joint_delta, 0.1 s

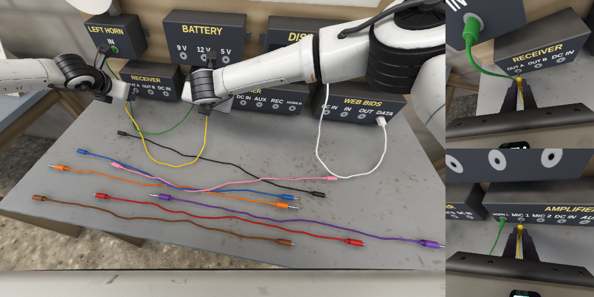R joints 99 -2 -121 76 -120 55 -69, 635 45 59, 66 4 -75, -17 -96 -21, 13. L joints 99 47 -122 83 -118 37 -138, 688 336 59, 66 4 -75, -18 -96 -21, 13. Torso joints 319. Base. Head 0 54. Camera 143 0 479, 59 0 -80, 0 -100 0

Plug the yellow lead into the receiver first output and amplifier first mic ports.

R499500500494502498495487 L498495501491506498495487 B500500500
